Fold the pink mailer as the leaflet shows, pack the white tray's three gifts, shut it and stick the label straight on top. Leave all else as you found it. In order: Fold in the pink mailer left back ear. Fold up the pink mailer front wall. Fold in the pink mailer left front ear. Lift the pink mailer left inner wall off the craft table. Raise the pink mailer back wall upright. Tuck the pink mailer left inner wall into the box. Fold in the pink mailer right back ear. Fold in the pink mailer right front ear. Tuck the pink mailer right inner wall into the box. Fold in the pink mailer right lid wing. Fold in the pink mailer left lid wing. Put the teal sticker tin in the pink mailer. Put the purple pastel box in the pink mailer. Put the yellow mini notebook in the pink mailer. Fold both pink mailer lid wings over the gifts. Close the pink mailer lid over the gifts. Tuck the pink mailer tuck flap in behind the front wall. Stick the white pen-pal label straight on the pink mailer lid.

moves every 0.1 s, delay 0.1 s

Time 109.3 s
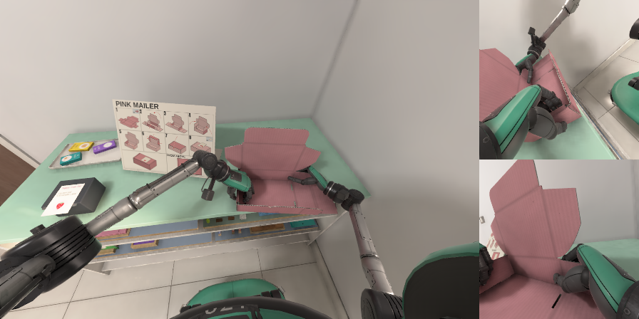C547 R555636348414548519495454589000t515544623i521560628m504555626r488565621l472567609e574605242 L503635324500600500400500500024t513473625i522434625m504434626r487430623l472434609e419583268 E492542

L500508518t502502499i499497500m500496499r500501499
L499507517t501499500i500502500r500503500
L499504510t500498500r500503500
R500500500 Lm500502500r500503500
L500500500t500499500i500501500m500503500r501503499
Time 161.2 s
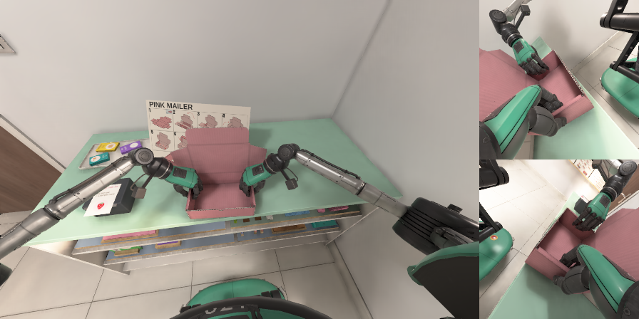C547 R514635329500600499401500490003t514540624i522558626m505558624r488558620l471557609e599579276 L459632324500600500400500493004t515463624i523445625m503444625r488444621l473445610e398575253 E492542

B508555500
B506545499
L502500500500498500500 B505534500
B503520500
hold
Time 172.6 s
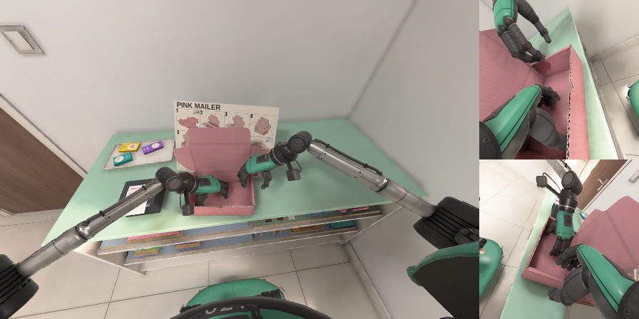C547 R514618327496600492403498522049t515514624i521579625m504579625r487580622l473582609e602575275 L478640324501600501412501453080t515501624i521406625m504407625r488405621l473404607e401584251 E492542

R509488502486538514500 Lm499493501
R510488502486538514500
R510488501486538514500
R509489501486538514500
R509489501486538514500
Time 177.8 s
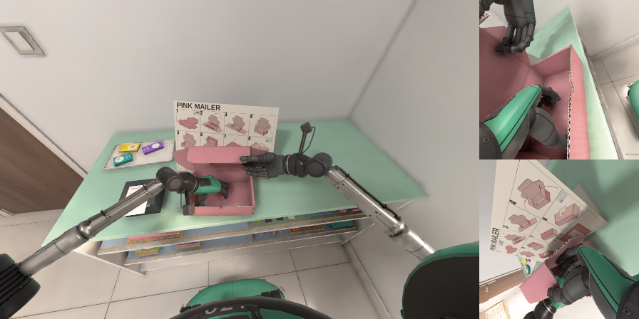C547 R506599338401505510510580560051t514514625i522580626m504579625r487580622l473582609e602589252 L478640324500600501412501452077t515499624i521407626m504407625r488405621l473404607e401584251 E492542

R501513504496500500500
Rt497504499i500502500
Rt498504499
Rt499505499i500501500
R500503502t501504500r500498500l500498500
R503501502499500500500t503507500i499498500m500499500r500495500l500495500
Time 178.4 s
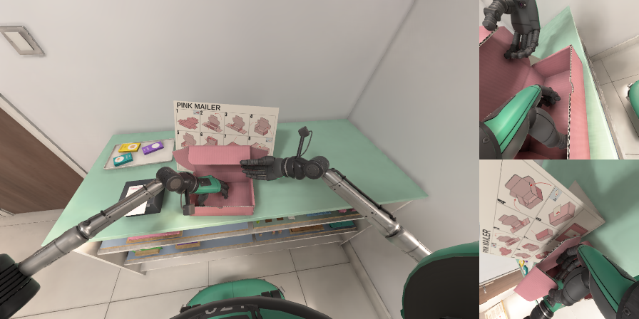C547 R506603339401505510509582557053t512513624i522582626m504579625r487580622l473582609e601589252 L478640324500600501412501452077t515499624i521407626m504407625r488405621l473404607e401584251 E492542

R517489504495501501500t503511499i499495500m500498500
R534478505491502501500t502512499i499494500
R544476507489502500500t501499500i500499500m500501500r500504500l500504500
R545484507491500499500t501495501
R537495506504497497500
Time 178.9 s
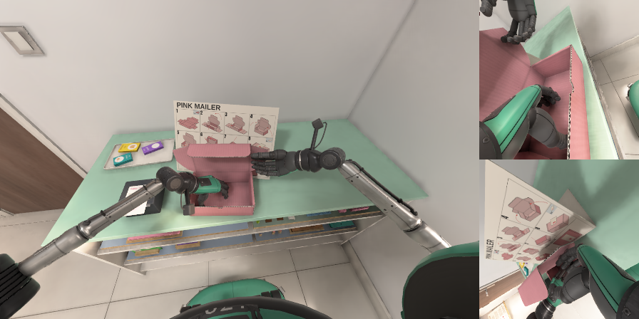C547 R517596340401505511510586549041t515521624i521577626m504578625r487576622l473578609e607584251 L478640324500600501412501452077t515499624i521407626m504408625r488405621l473404607e401584251 E492542

R528506504518494494500t500497500e512491485
R519515502530491491500
R516518501537489489500
R515520500540489489500
R514521499540489488500
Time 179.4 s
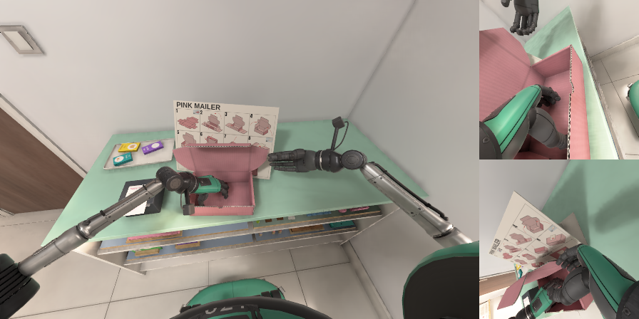C547 R530599341401515503512564576050t515514624i521579626m504579625r487580622l473581609e612580244 L479640324501600501412501452077t515499624i521407626m504408625r488405621l473404607e401584251 E492542

R514521499540489488500
R512520502538489489500
R501518512529492492500
R488514522519495494500
R487508519509498497500
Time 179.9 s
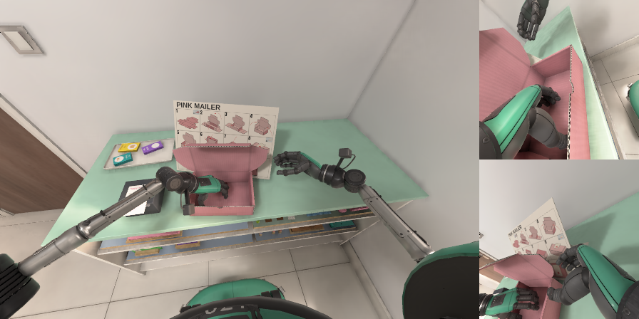C547 R536610342405532501502505600050t515514624i521579626m504579625r487580622l473581609e602591236 L478640324500600501412501452077t515499624i521407626m504408625r488405621l473404607e401584251 E492542

hold
hold
hold
hold
R499500501
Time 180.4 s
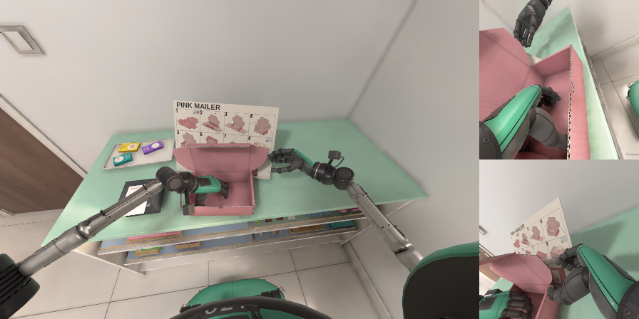C547 R533612347406534502501497600050t515514624i521579626m504579625r487580622l473581609e597594240 L478640324500600501412501452077t515499624i521407626m504408625r488405621l473404607e401584251 E492542

R499500500
R499500500
hold
hold
R486501497
R474502493
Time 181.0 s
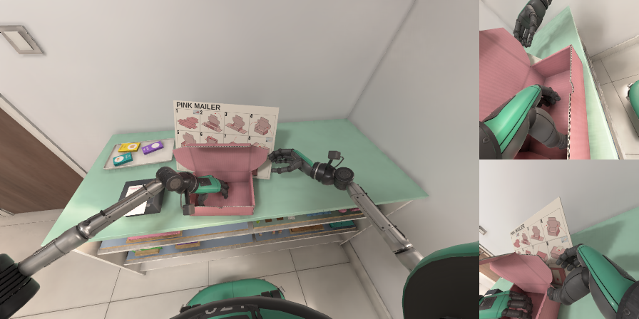C547 R533612346406534502501497600050t515514624i521579626m504579625r487580622l473581609e597594240 L478640324501600501412501452077t515499624i521407626m504408625r488405621l473404607e401584251 E492542

R477501486
R491500482
R499501479
R499501480
R497502482
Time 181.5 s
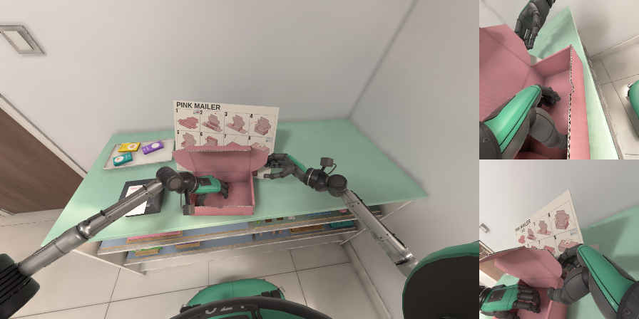C547 R526612339406534502501497600051t515514624i521580626m504580625r487580622l473581609e598594235 L479640324501600501412501453077t515499624i521407626m504408625r488405621l473404607e401584251 E492542

R496502484
R495502485
R494502486
R492502488i500497499m501498500
R491501490i500496499
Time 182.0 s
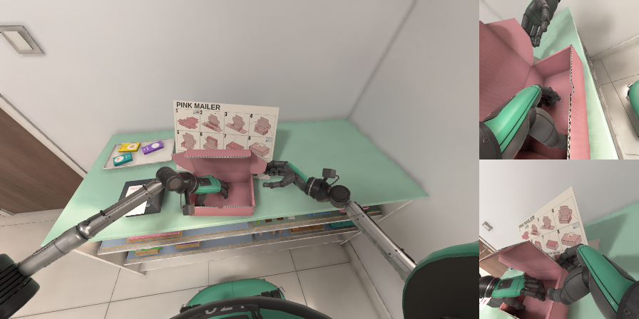C547 R524613331406534502501497600052t515514624i521582626m504580625r487580622l473581609e599593228 L479640324501600501412501453077t515499624i521407626m505408625r488405621l473404607e401584251 E492542

R489500491i500495499
R488500491i500495500m500498500
R486500493i501495500m500499500
R485500495
R484499498i501495500m500501500
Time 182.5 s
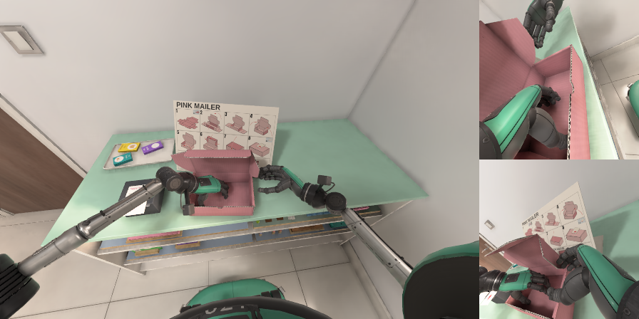C547 R519613327406534502501497600051t515514624i521581625m504578625r487580622l473581609e598593225 L478640324501600501412501453077t515499624i521407626m505408625r488405621l473404607e401584251 E492542

R484499500
R484498502
R485498502i500498500
R490499502e499501506
Ri499500500
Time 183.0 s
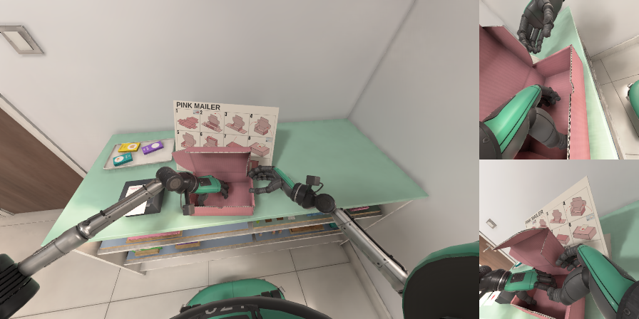C547 R512612326406534502501497600049t515514624i521576625m504579625r487580622l473581609e596595227 L478640324501600501412501453077t515499624i521407626m505408625r488405621l473404607e401584251 E492542

Ri500501500
Ri500502501
Ri500503501
R505501501t500495500i500509500m500505500r500505500l500504500 Lt500491501i500507500m499504500r500509500l500508503
R514502499t500490500i500516500m500511500r500511500l500508500 Lt501477500i500514500m499508500
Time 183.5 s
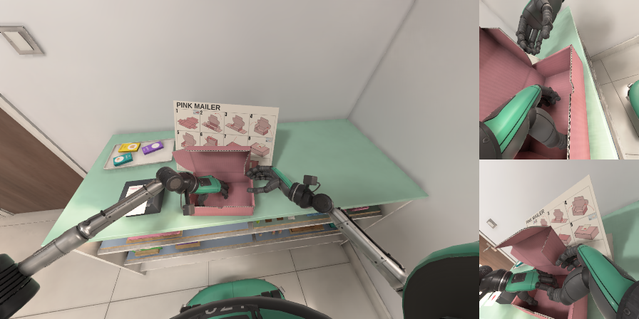C547 R511612327406534502501497600049t515514624i521577626m504579625r487580622l473581609e596595228 L478640324501600501412501453077t515499624i521407626m505408625r488405621l473404607e401584251 E492542

R526503501t500486500i500521499m500514500r500514500l500511499 Lt502463497i499521500m500512500
R536502505i500518498 Lt503459494i499522499m500512500r500504500l500504500
R541500504502499498500i500511498l500504499 Lt503463491i500521497m500513499r500506500l500506500
R540498497504497495500i500498500l500503499 Lt499516502i501500500m500502501
R528497487508494489500i500493501 Lt498527505i501496500m500498501l500503500
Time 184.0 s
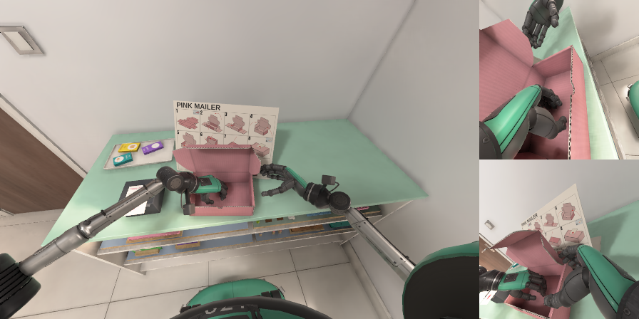C547 R525613327406535502501496600083t515500624i521602624m504594625r487595622l473594608e601591224 L479640324501600501412501453020t517459620i520424625m504423625r488416621l473415609e401584251 E492542

R512496483511491484500 Li500492501
R501498489508493488500 Lt499515501i500492500m500496500r500501500
Lt499514501i500493501
Lt499513501
Lt499513501m500498501
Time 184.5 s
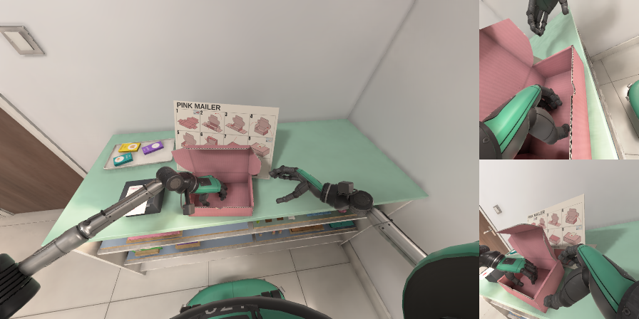C547 R532613322414550498490485598081t515499624i521595625m504594625r487595622l472596607e605586221 L479640324501600501412501452043t516480624i521422625m504421625r488420621l473418609e401584251 E492542

Lt499511500i500494500m500500501
L500500501500500500500m500501500
Lt499507500i501494500
Lt500500501
Lt500494500i500503500
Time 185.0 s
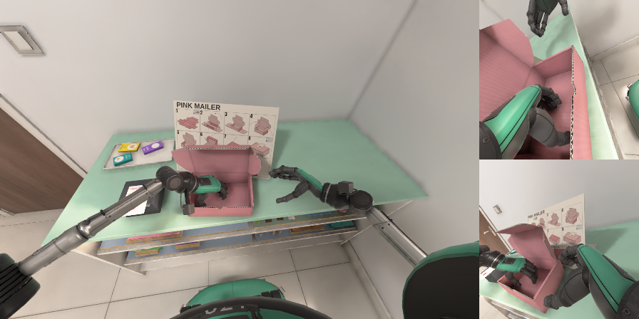C547 R532613322414550498490485598081t515499624i521595625m504594625r487595622l472596607e605586221 L479640324501600501412501453060t514493624i521417625m504420625r488420621l473418609e401584251 E492542

L500500499t501492500
R500500497501499498500 L500502498t501492500i499504500
R500499494504497495500 L499505497499500501500t501494500
R499499488508493489500 L498497497
R497498481513489481500 L498480497t501495500
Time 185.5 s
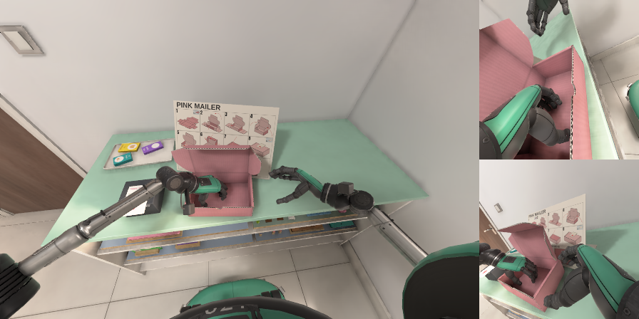C547 R532613321415553498487484598081t515499624i521595625m504594625r487595622l472596607e606586220 L479640324500600500412500453052t514487624i521420625m504420625r488420621l473418609e401584251 E492542

R495498477516486476500 L499462499t500499500
R493498476517485475500 L500453500t500502500
R488499482517483477500 L500454497
R480500491516479479500 L501454492
R472501499515476481500 L489464490498495495500
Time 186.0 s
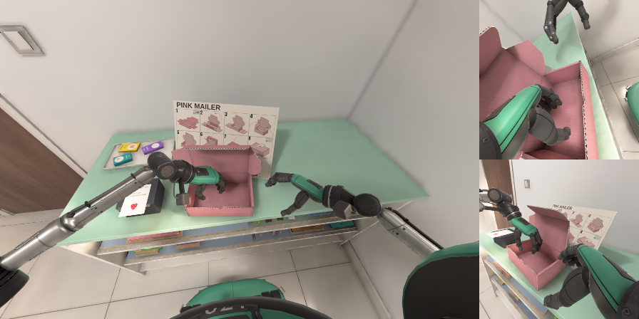C547 R530613311441581499457470585081t515499624i521595625m504594625r487595622l472596607e613577220 L478623323500600500412500452049t515485624i521421625m504420625r488420621l473418609e398579253 E492542

R469502504514475481500 L469479494496488486500
R468502505514475482500 L451493497494482478500
R467501505514475482500 L445497498494480475500
R463502507511479483500e471525546 L445497498493479475500
R458503512506487483500e457532547 L446497498493479475500
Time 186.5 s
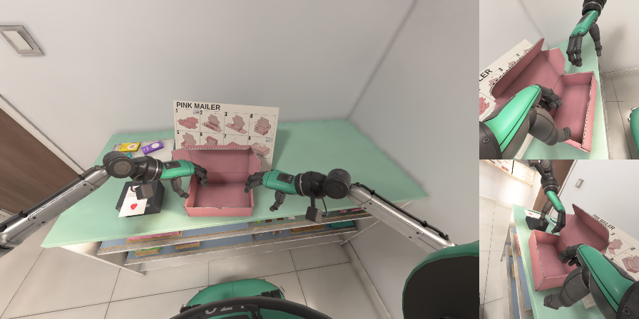C547 R516614312470596502417473550081t515499624i521595625m504594625r487595622l472596607e613579244 L464613319525597496426516435050t515485624i521421625m504420625r488420621l473418609e386572237 E492542

R452505517500497483500 L449498503492479475500
R447505522496506482500 L454499510490479474500
R455503518495509486500 L461500520486479472500
R475500510 L469500528482480470500
L476501533479481469500
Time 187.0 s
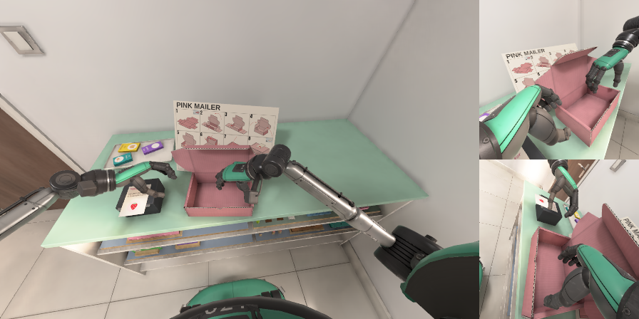C547 R494617320499600500411499545081t515499624i521595625m504594625r487595622l472596607e586592268 L442610323565576498465528411050t515485624i521421625m504420625r488420622l473418609e381569223 E492542

L480500535479481468500e515520519
L489502536482484473500
R500500500500500500500 L502504539488488482500
L510505533493494491500
L508503518497497497500
